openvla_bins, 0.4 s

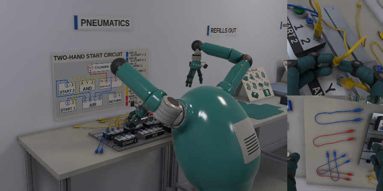R 327 -79 1972, -2 97 24, -66 16 -73, 126, tips 0 -75 146, 12 74 147, -12 74 147. L -94 160 1759, -70 64 30, -9 -50 86, 6, tips 0 12 129, 12 -10 131, -12 -12 129. Base. Camera 1489, 2 -97 -24

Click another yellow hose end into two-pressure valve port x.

128 128 128 128 128 128 255 128 128 128 128 128 128 128 128 128 131 125 126 128 128 128 28 128 148 139 128 109 136 128 111 136 128 128 128
